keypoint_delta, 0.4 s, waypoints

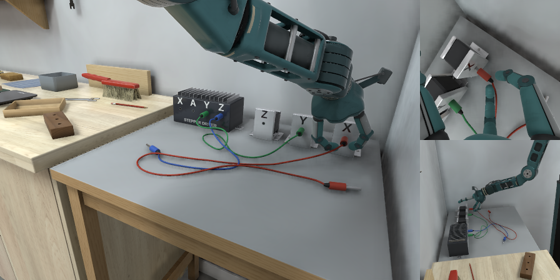R 289 219 527, 43 86 29, -31 44 -84, 87, tips 0 -116 131, 17 10 152, -17 10 152. Base. Camera 271, 1 39 92, 100 -1 0

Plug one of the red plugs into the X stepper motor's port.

R500500500499503496502499504t500500499i493496497m506496498 B500500500
